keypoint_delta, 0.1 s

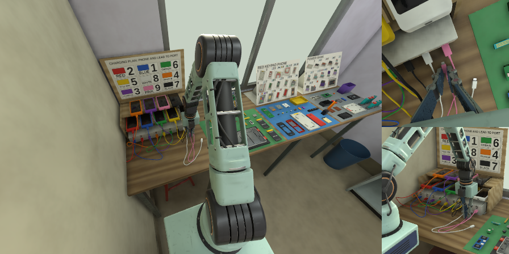R -6 686 570, -1 100 8, 98 -1 20, 11. Base. Camera 709, 0 74 68, 100 0 0

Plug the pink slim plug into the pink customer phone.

R500481500511500502489500498
